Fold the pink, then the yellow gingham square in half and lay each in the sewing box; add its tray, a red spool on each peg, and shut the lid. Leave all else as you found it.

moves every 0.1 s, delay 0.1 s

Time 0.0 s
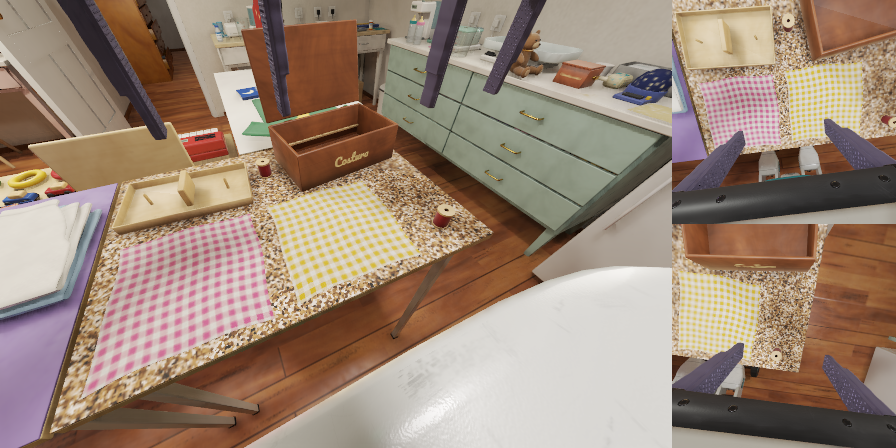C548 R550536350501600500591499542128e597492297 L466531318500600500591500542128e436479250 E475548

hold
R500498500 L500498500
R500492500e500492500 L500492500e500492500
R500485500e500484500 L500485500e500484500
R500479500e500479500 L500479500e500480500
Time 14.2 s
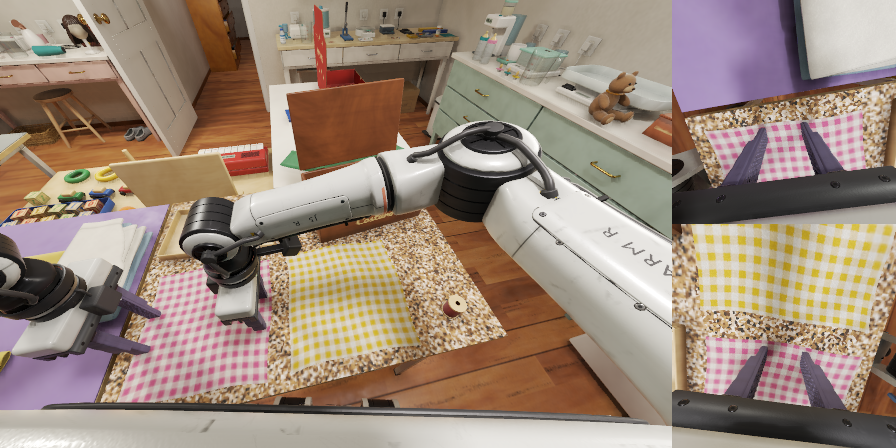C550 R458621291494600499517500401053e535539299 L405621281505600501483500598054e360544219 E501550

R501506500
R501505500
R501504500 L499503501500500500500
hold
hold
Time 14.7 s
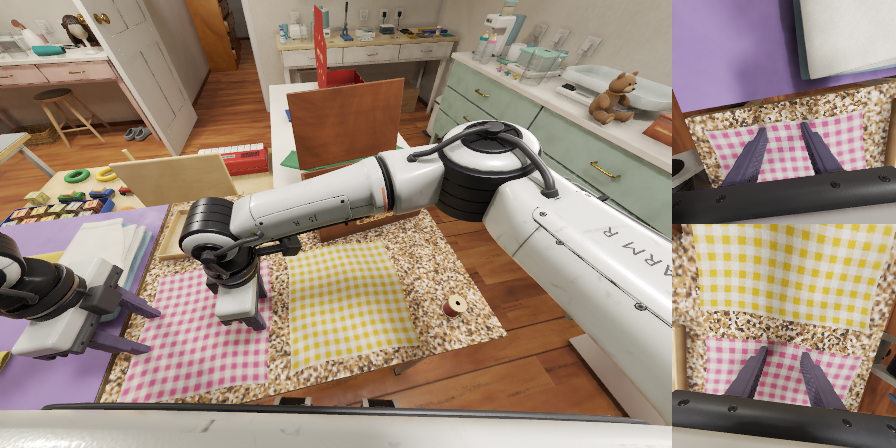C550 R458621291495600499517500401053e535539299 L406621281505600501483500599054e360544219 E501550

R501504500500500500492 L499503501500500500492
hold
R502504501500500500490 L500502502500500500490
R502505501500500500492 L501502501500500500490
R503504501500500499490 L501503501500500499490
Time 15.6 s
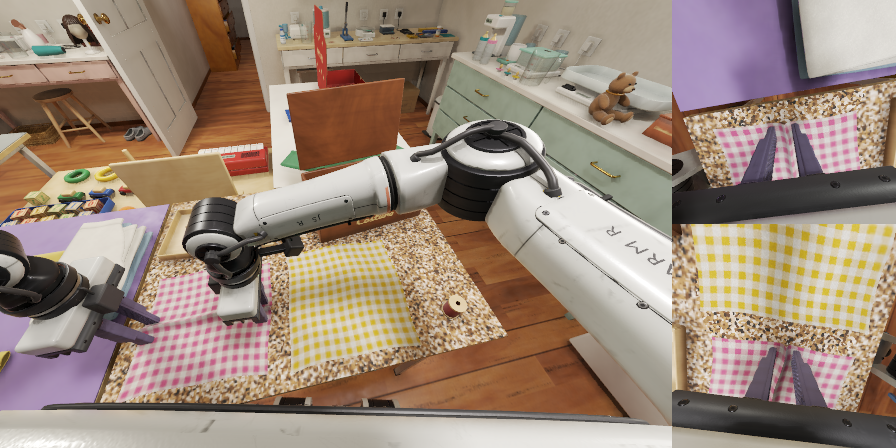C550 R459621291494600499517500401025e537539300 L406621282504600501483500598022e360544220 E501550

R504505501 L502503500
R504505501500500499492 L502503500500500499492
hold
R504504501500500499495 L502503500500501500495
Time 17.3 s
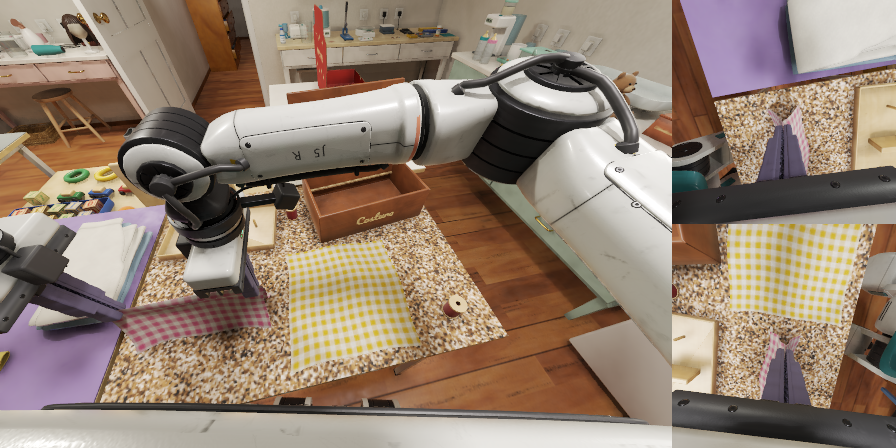C550 R462591292495600500517501401002e541522299 L409590282505600502483499599002e360540226 E501550

R534465523502498501500 L535464520502498501500
R544477530503497501500 L545475526504497501500e510460554
R549486534504497501500 L551485529504497501500
R550490535504497500500 L552490530504497501500
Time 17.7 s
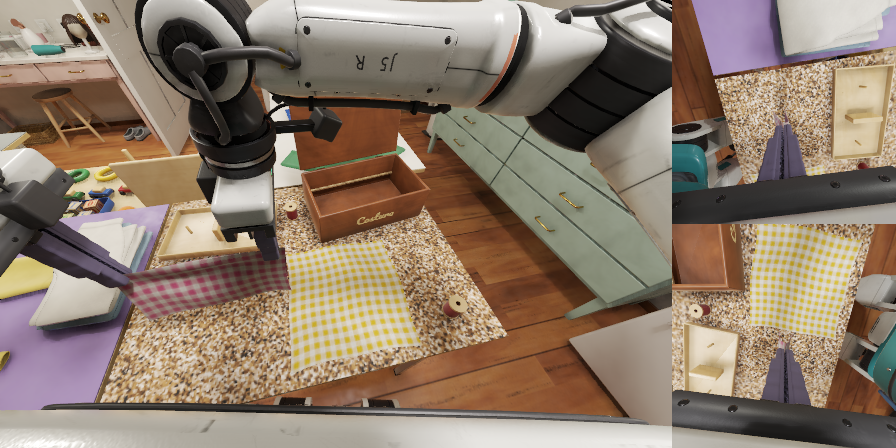C550 R475577301493600502520504402002e555517300 L422577290504600504480496598002e362529243 E501550

R551492534504498500500 L553492530504497500500
R551493534504498500500 L553492531505497500500e535467549
R551493535504497500500 L553492531505497500500e541469546
R551492535504497500500 L553492531504498500500e545473542
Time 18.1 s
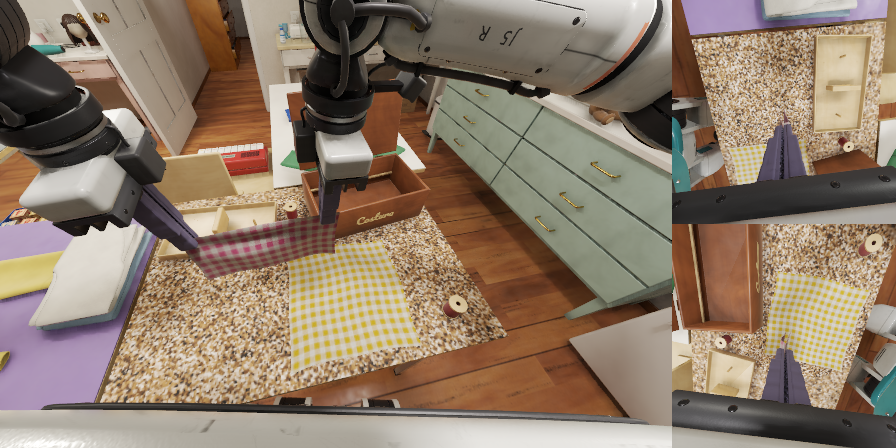C550 R499573317491599509524511404002e581519297 L447572304501599511476490596002e379509271 E501550

R551492535504497500500 L553492531504498500500
R551492535504497500500 L553492530505497501500
R551492535504498500500 L553492530505497501500
R550492535504498500500 L553493531505497500500
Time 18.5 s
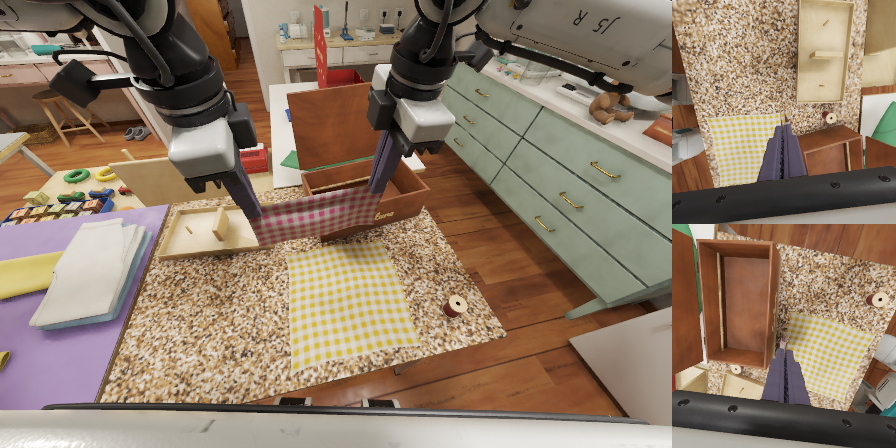C550 R522569333490599514528516405002e596521290 L470569317499599516472484595002e401501286 E501550

R549494537505497501500 L551495533505497500500
R546497539505497501500 L547497536505497501500e553494516
R536504544506498501500 L538504541506498501500
R524512547506498501500 L526512545507498501500
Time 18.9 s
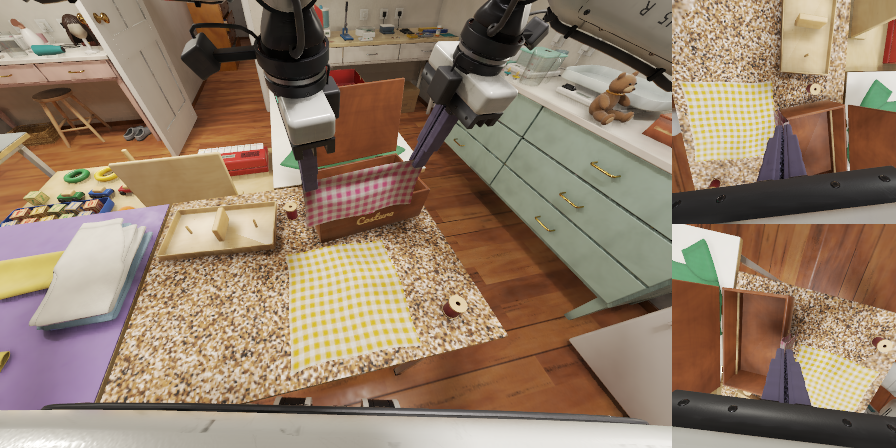C550 R542567349487597519532523408002e603524286 L491566331497598522469478592002e424499294 E501550

R509520547507499501500 L510521546507499501500
R498525545507500501500 L498526545507500502500
R490528542507500501500 L490528543507500502500
R486528541507500501500 L485529542507500502500
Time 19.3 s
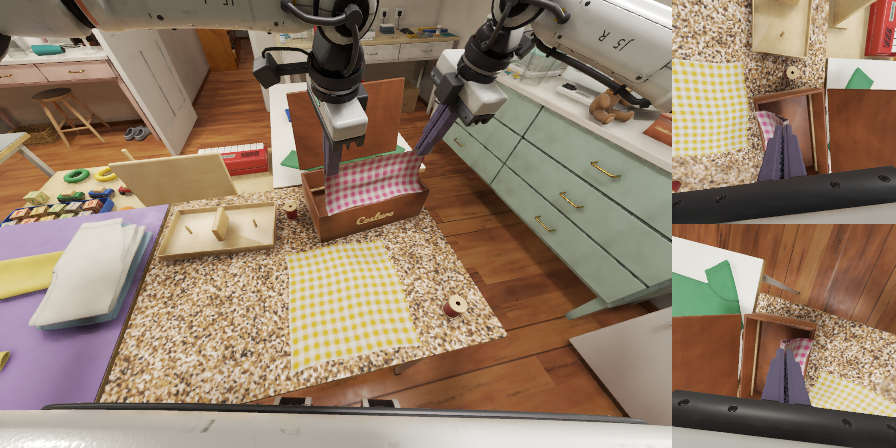C550 R546576369485595527532531410002e597529291 L495575350494595530468470590002e431506299 E501550

R485528540507501502500 L484530541507500502500
R485527537506501502500 L484529538506500502500
R488522530505500501500 L487523531505500502500
R491515522504500501500 L490516522
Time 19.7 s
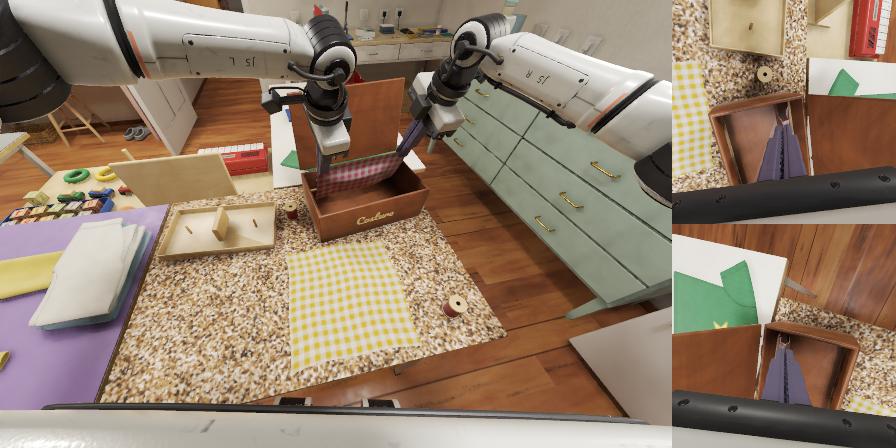C550 R541587383482593533531537413002e589534296 L490586365492593537468463587002e431512301 E501550

R495507511 L494508512502500501500
hold
R499500500 L498501501
hold
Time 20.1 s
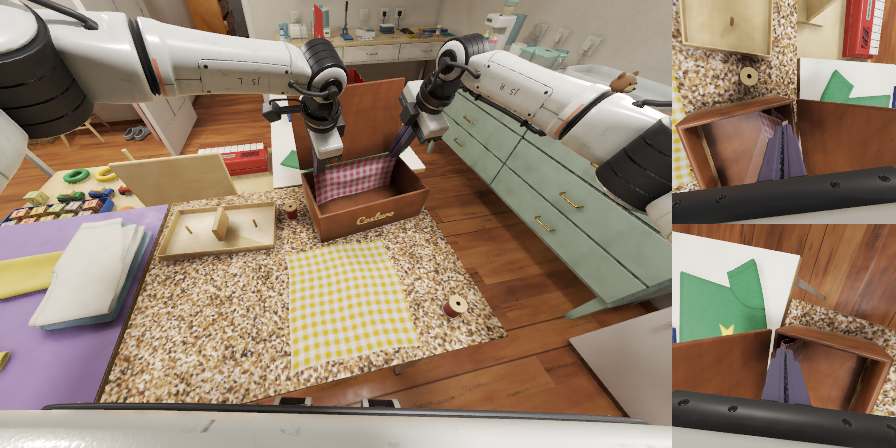C550 R538591389481591536531541414002e585536298 L488590371492591540469460586002e432516302 E501550

hold
hold
hold
hold
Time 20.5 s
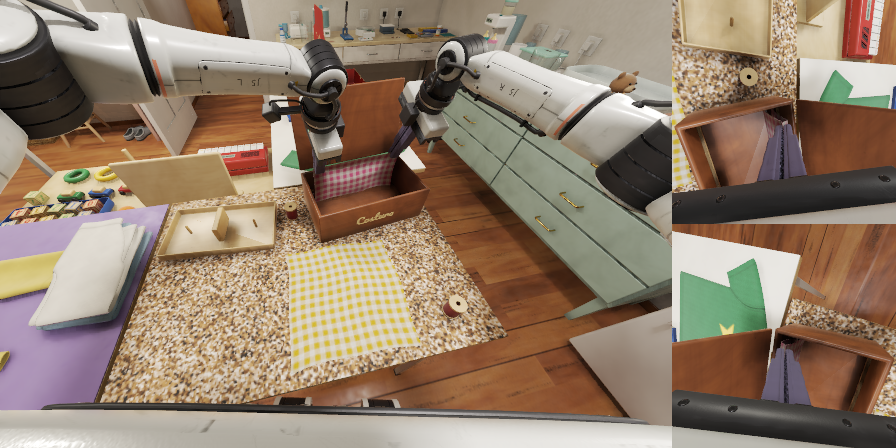C550 R538591389481591536531541414002e584536298 L487591371492591540469459586002e432516302 E501550

hold
hold
hold
hold
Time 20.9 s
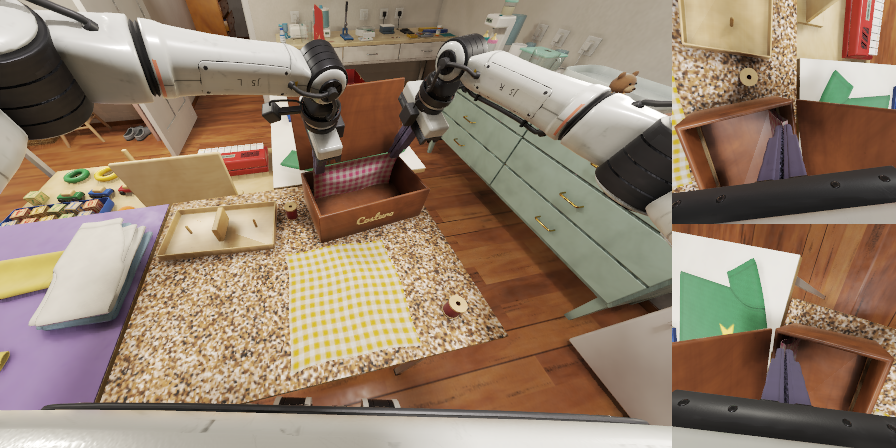C550 R538591389481591536531541414002e584536298 L487591371491591540469459586002e432516302 E501550

hold
hold
hold
hold
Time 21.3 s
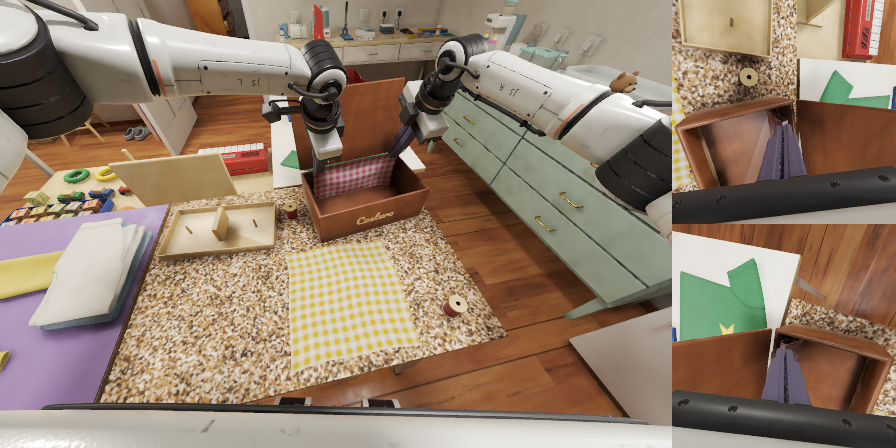C550 R538591389481591536531541414002e584536298 L487591371491591540469459586002e432516302 E501550

hold
hold
hold
R503510492496500498500 L503510491496500499500
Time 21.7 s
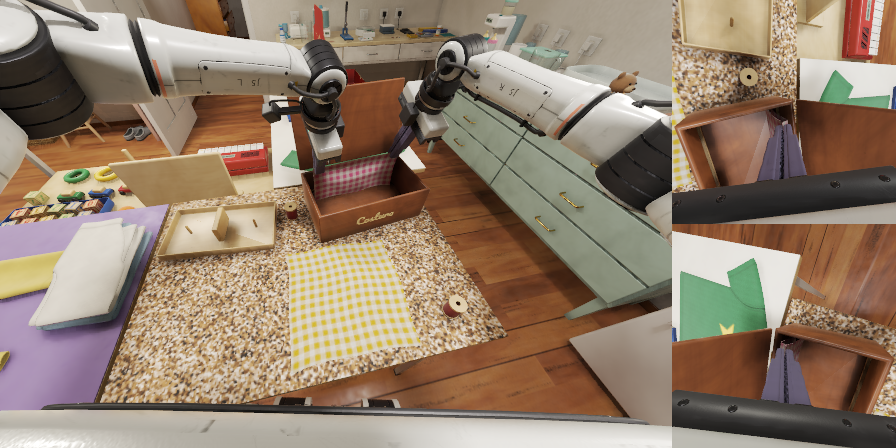C550 R538591389481591536531541414002e584536298 L487591371491591540469459586002e432516302 E501550

R506520483492500497500 L506520483492500497500
R507526479490500496500 L508526479490500496500
R507526477489500496500 L509527477489500496500
R507527476488500496500 L508527477488500496500e501513503
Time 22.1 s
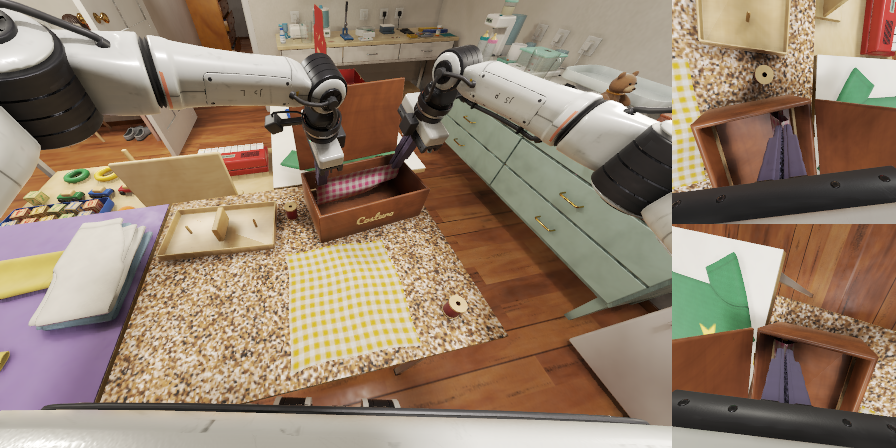C550 R540600382486596526532529410002e584539298 L490599363495596529468471590002e432521303 E501550

R507527476488500496500 L508527477488500496500
R507526477489500495500 L509527477488500496500
R507526477489500495500 L509527477489500496500
R506523479490500496500 L507523480490500496500
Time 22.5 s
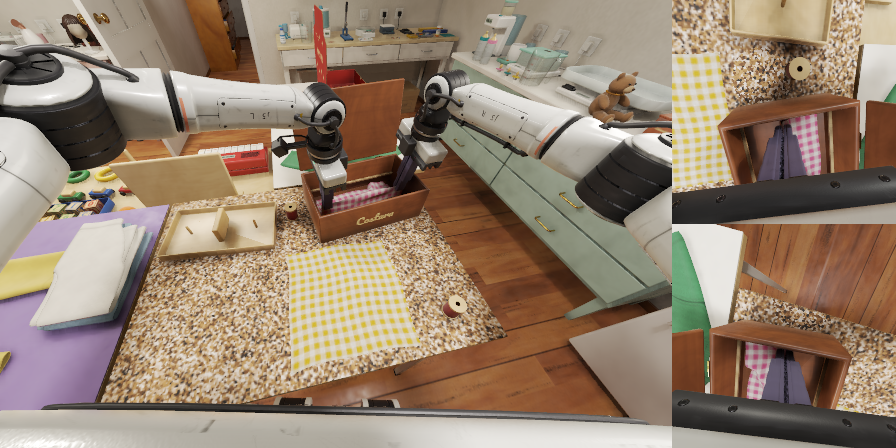C550 R543610373491599511533513407002e583542298 L493610355500599514466487593002e432526304 E501550

R505518483491500498521 L506518484492500496521
R502510490 L503510491495500498500
R501503497498500500500 L501504496
hold
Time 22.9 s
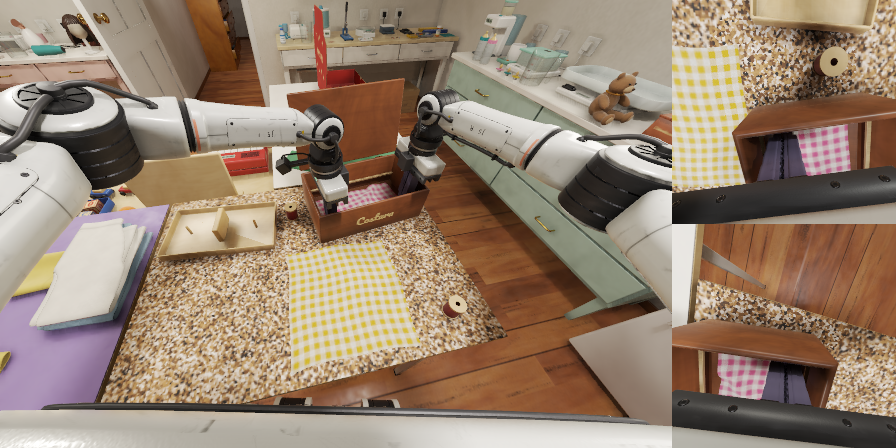C550 R545618366494600499534501406002e580545298 L496618348505600502466500594013e432532305 E501550

hold
hold
hold
hold
R500487500 L500487500
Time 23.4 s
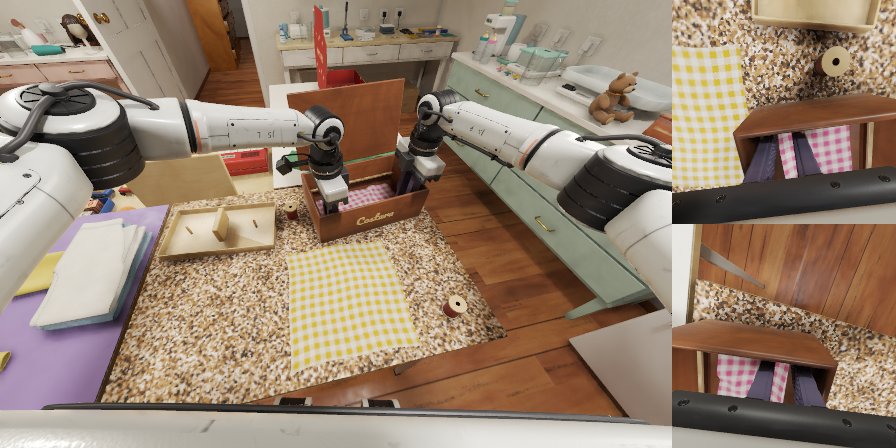C550 R545618366494600498534500406023e580545299 L496618347505600502466500594023e432532305 E501550

R500473500 L500472500
R500458500 L500458500
R499451498500500500531 L500452498500500500531
R497449491 L497450492
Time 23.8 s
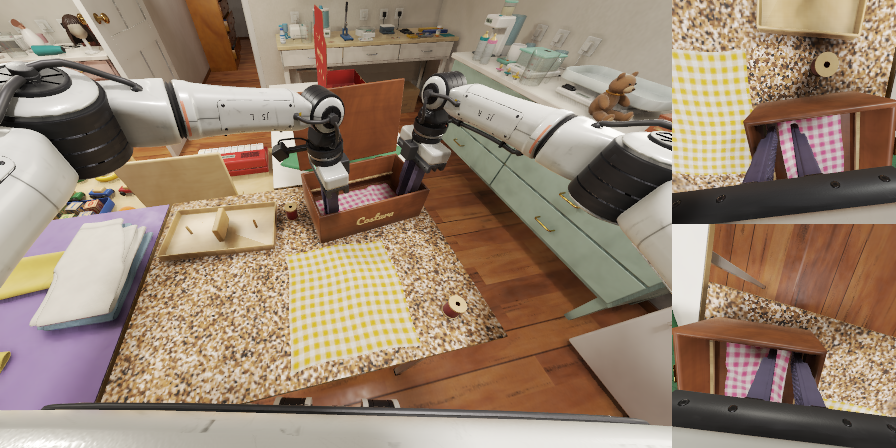C550 R545605366494600499534501406023e581537299 L496604347505600502466500594023e431524304 E501550

R495455480499501500500 L494455482500501500500
R492473465499502500500e526485489 L490473470500503500500
R489492453499503500500 L487491460499504500500e471486490
R487503445499504500500 L484502454499504500500
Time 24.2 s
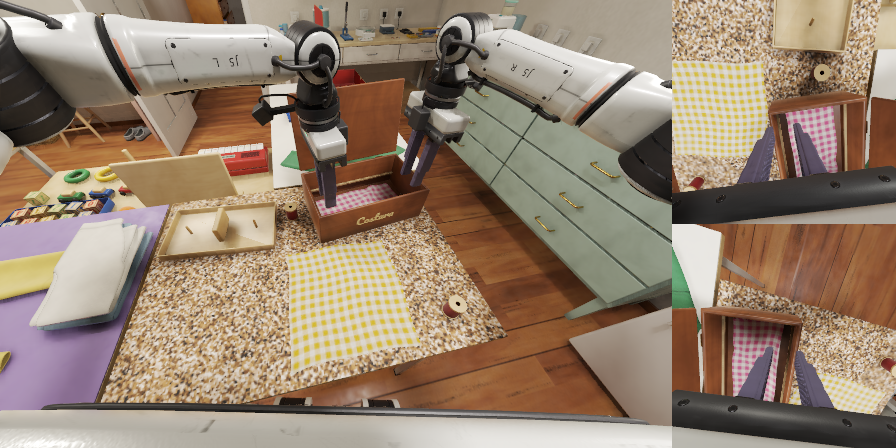C550 R542589355495600499532501405054e592531294 L492589338505600503469499595052e421515300 E501550

R485504442499505500500 L483505451499504500500
R485506441499505500500 L483506449499504500500
R485507442498504501500 L483506450499505501500
R485510443498505501500 L484510451499505501500
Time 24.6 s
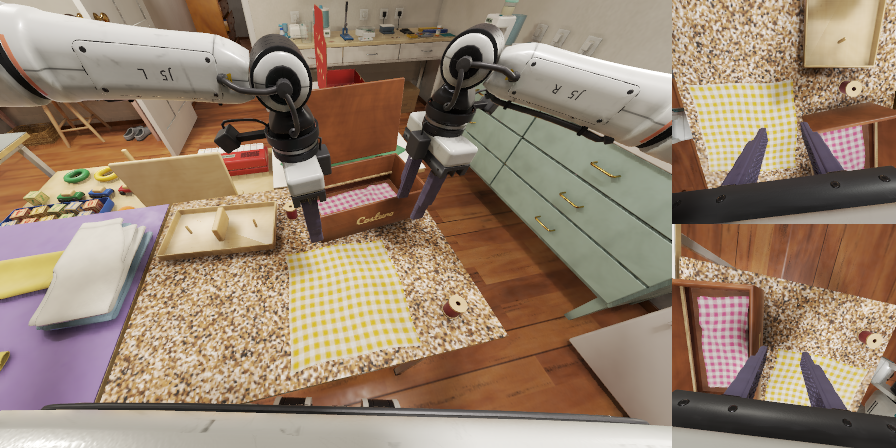C550 R536591330495600500525501403054e603532288 L485590317505600502475499597054e408513295 E501550

R486515444498505500500 L484515454499505500500e481500491
R488523453499504500500 L486523460498504500500
R490532465 L490531469
R495540480 L494539481
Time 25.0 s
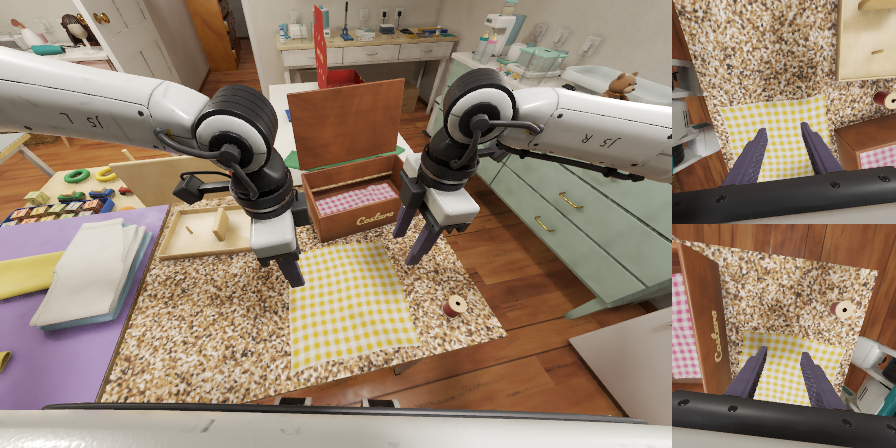C550 R531598309495600501519502402054e606536286 L479599298505600502481499598054e402515293 E501550

R498543492 L497543492
R499538498 L499538498
R499529500 L500529500
R500516500 L500516500
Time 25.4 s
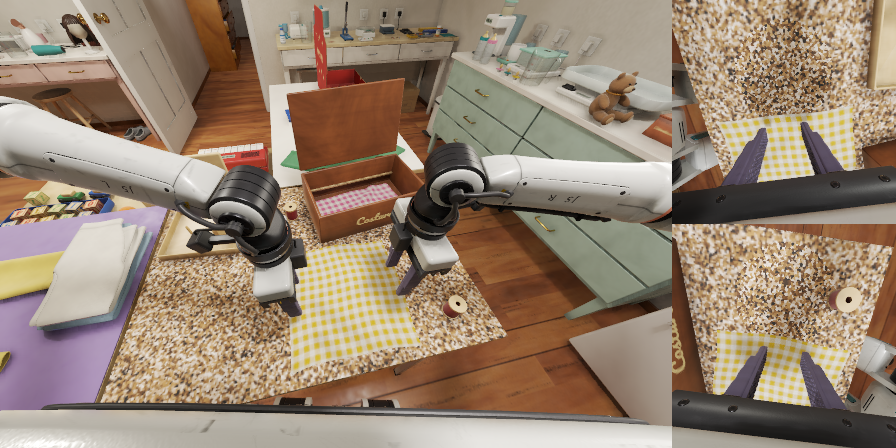C550 R530615305495600499519500402054e606544285 L477615295505600500481500598054e403524296 E501550

hold
R500501500
L500500500
hold
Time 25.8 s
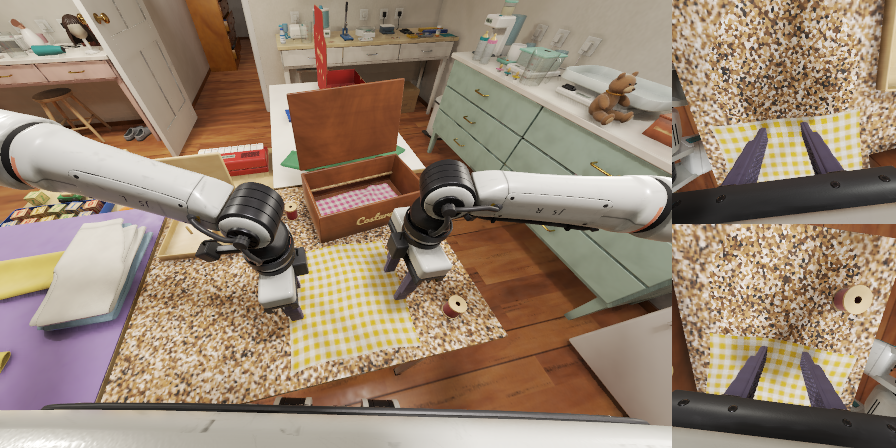C550 R530618305495600499519500402054e606545285 L477618295505600501481500598054e403525296 E501550

R499506500 L500507501
R498513500500501500500 L499514502500501500500
R499513501 L498513502
R499508501 L499507501
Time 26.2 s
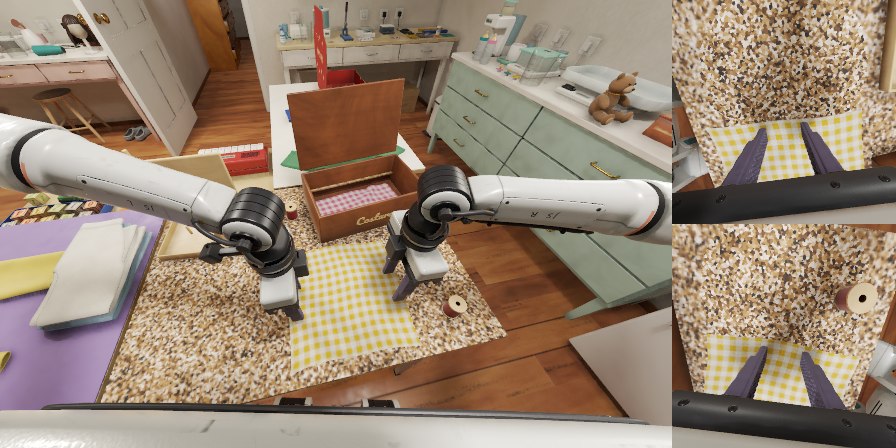C550 R529621305495600499518500402054e605547285 L477621295505600500482501598054e403527297 E501550

hold
R500506500 L499505501500500500500
R500505500 L499504501
R500504501
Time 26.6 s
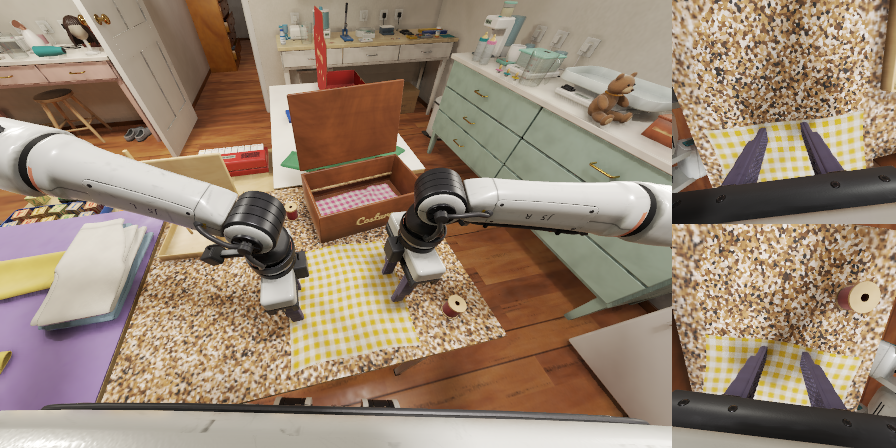C550 R529621305495600500518501402054e605547286 L477621296505600501482500598054e403527297 E501550

hold
hold
R500504501499500500492 L499504501500500500492
L500503501
R501503501500500501490 L500503501500500500490
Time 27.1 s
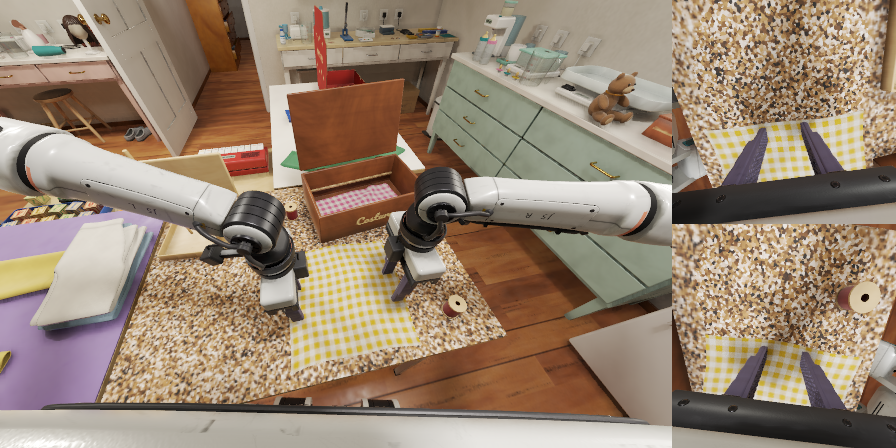C550 R529621305495600499518500402054e605547286 L477621296505600501482500598054e403527297 E501550

L501503502
R502504500499500500490
R502504501500500500490 L501503501500500500490
R502504500500500500490 L502503501500500500490
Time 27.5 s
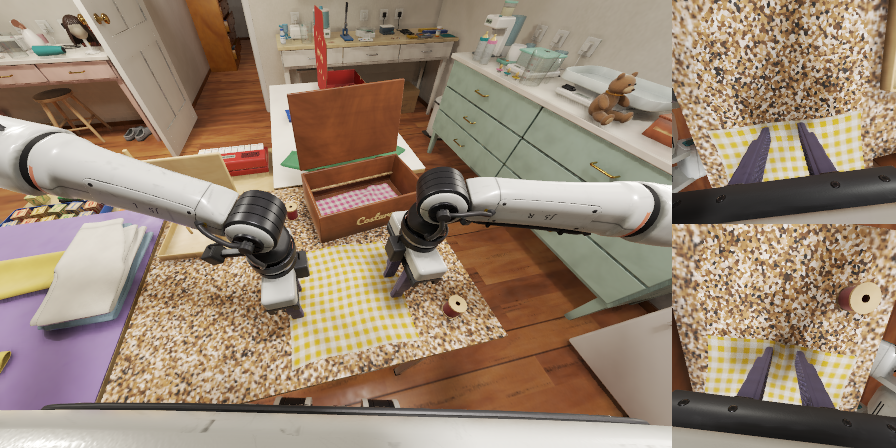C550 R530621306494600499518500402035e606547285 L477621296505600501482500598036e404527297 E501550

R503504500499500500490 L502503501500500500490
R503504501499500500490 L502502501500500499490
R503504501500501499490 L502503501500500499490
R503505500500501499491 L502503501500500499490
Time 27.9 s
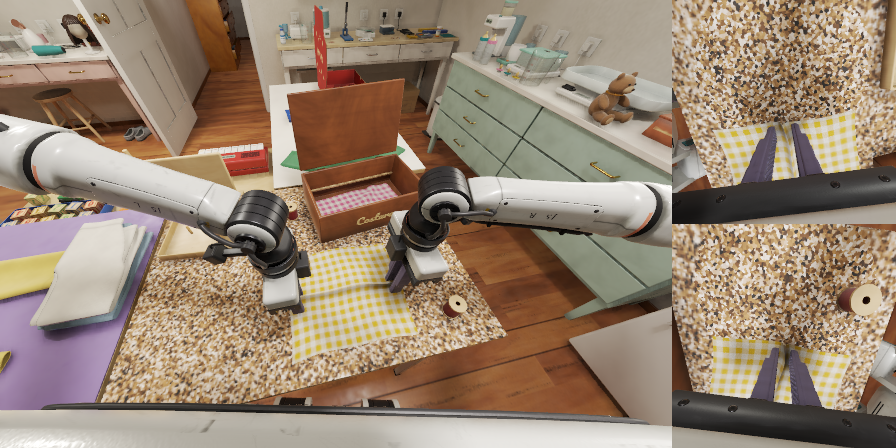C550 R530621306494600499518500402016e606547285 L478621296505600501482500598016e405527298 E501550

R504504500 L502503501500500500492
R504504500499500500495 L502503501500500500492
R504505500 L502503500
L502503500500500499495
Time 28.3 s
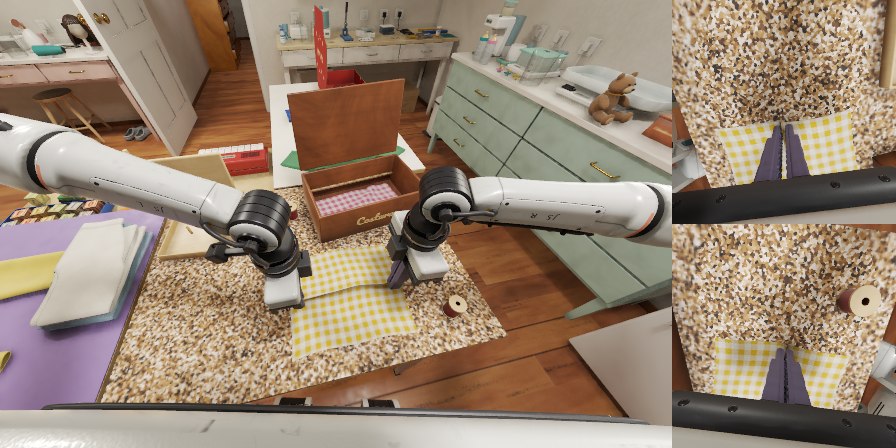C550 R530621306494600499518500402002e606547285 L478621296504600501482500598007e405527298 E501550

hold
R504504500 L502503500
hold
hold
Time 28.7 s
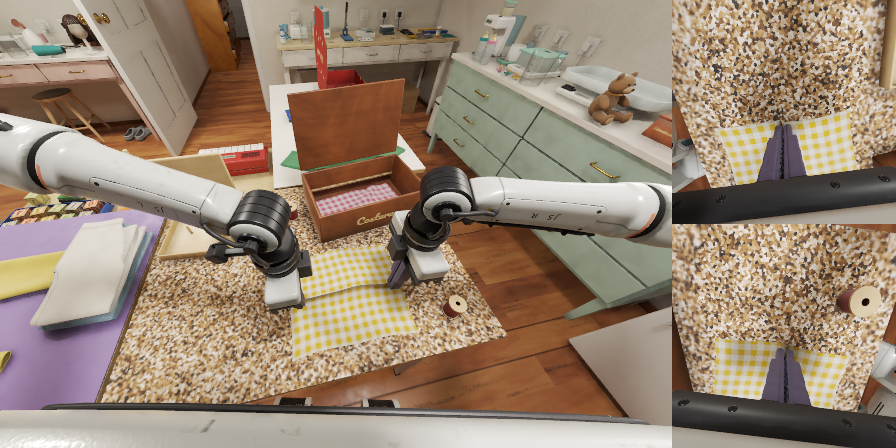C550 R531621306494600499518500402002e607547285 L478621296504600501482500598002e405527298 E501550

R503491499 L502489500
R503476499 L502474500
R501458500500500500490 L500459500
R500449500 L499450500
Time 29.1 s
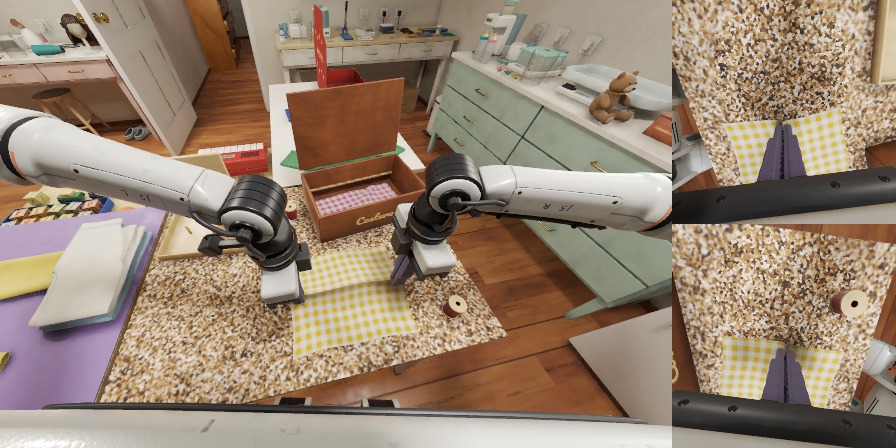C550 R531614305494600499518500402002e607544284 L479614296505600501482500598002e404525296 E501550

R500447501 L500446501
R501447503 L502446503e498472490
R504449510500499500500 L506449509500500501500e504472492
R508452519502498500500 L510452517501499501500
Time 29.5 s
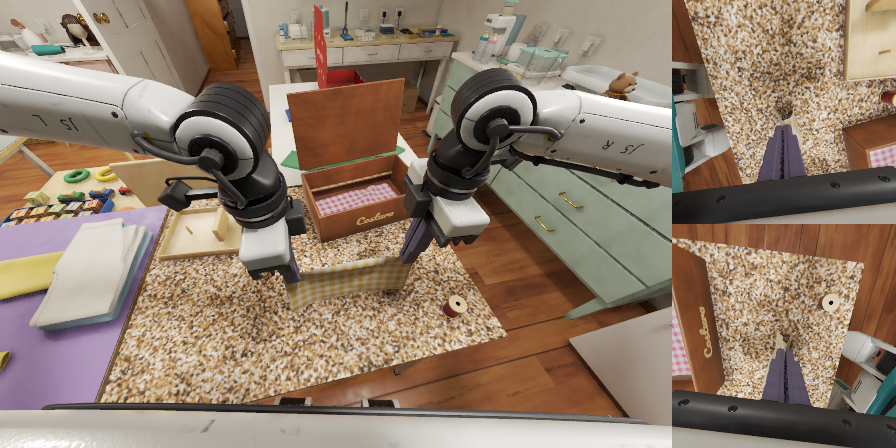C550 R532588308494600499518500402002e607532285 L480588298505600502482499598002e402510291 E501550

R514460533505497501500 L516459528504496502500
R519468545507495502500 L521468537508494502500
R522476553509494502500e504491495 L524476543509494502500
R523481556510494502500 L525481546509494502500
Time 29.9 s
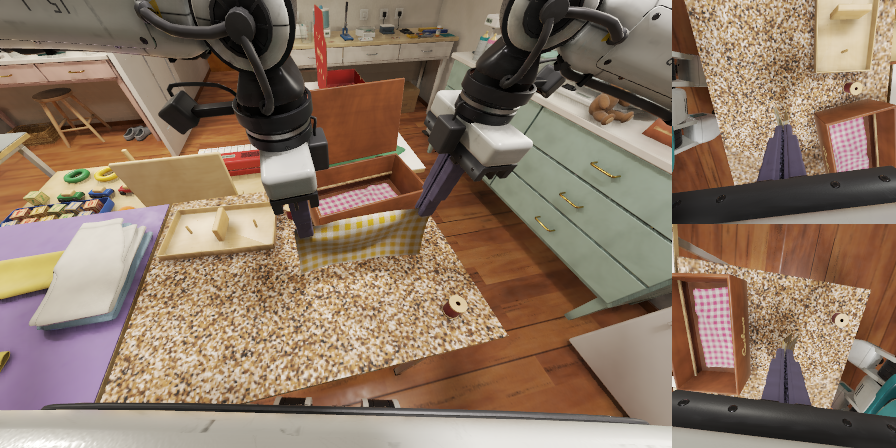C550 R539573325491599507525509404002e608526283 L488572312502599510475491596002e413503293 E501550

R521486559510494502500 L522486548510494502500
R518491560510495502500 L519492549510494502500
R511500558509496502500 L513500550509496502500
R504509555509497502500 L506508550509497502500e521504506
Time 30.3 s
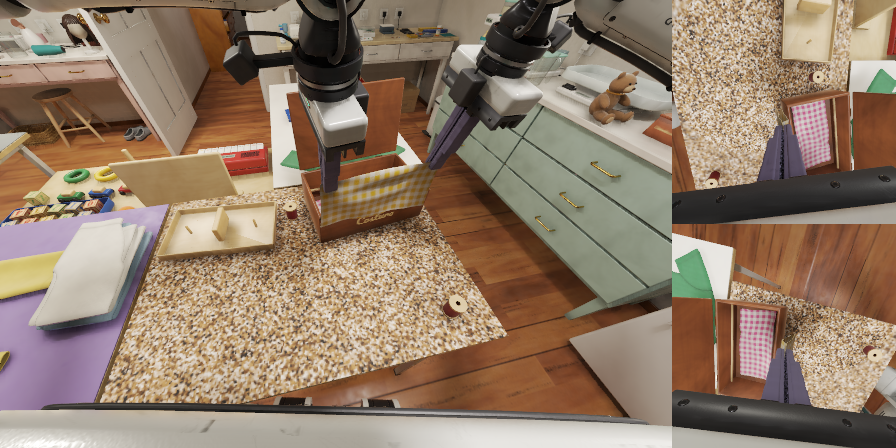C550 R547568347487598518531521407002e606526284 L496568330498598521469479593002e424501295 E501550

R497518551508499502500 L497517548508499502500
R492523547508500502500 L492523545507500502500
R487528543507500501500 L488528542507500502500
R486530541507500501500 L486529541506500502500
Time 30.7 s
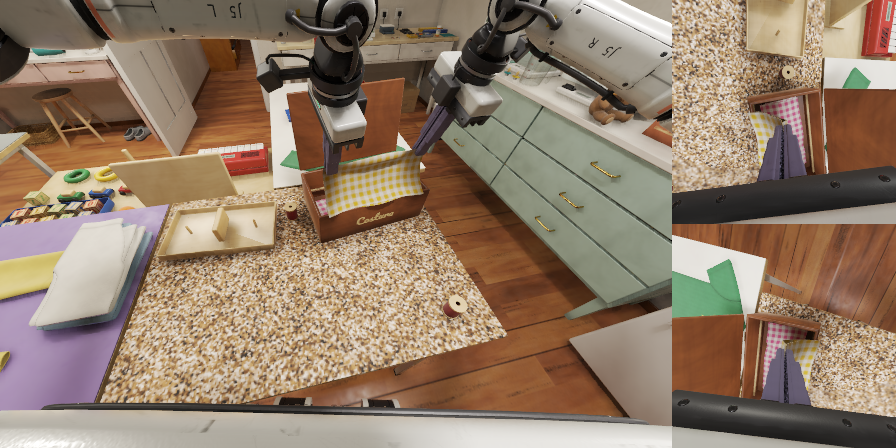C550 R544577370484595527532531411002e597531291 L494577353494595532468468589002e431507299 E501550

R485530540507500502500 L485530539506500502500
R486529538506500502500 L485528537506500502500
R489523530505500501500 L488523530505500501500
R492516521504501501500 L491517521504501501500
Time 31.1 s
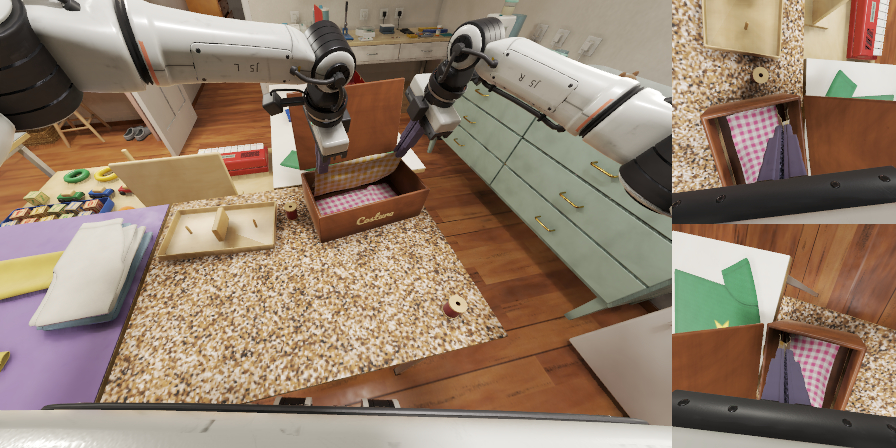C550 R539589386481592534532538413002e587536297 L489588368491592538468461587002e432515302 E501550

R495509511 L495509511
R498503504502500500500 L498503503501500500500
hold
hold
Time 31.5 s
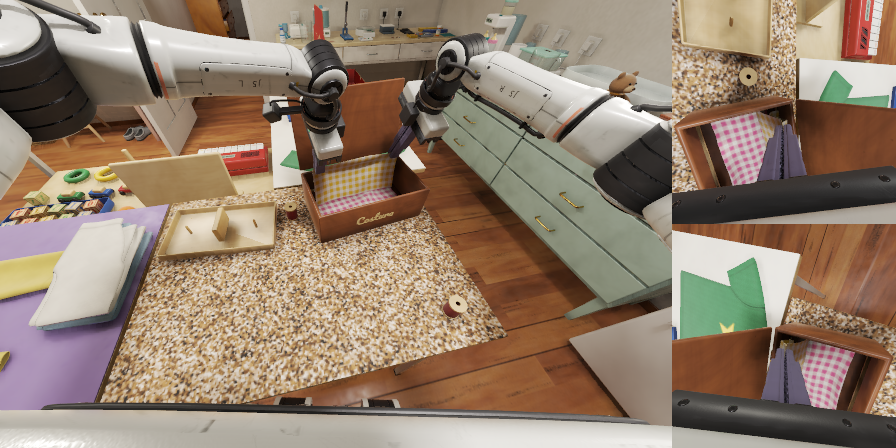C550 R538591389481591537531541414002e585538297 L488591371491591540469459586002e432516302 E501550

L500500500
hold
hold
hold
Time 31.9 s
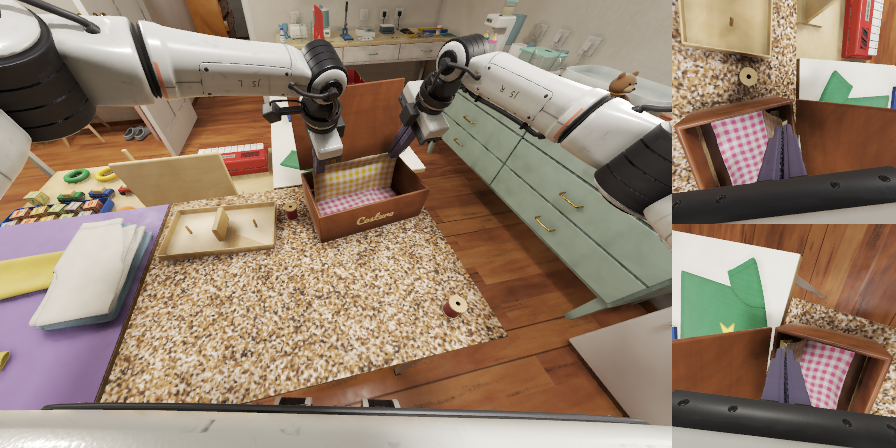C550 R538591389481591537531541414002e585538297 L488591371491591540469459586002e432516302 E501550

hold
hold
hold
hold
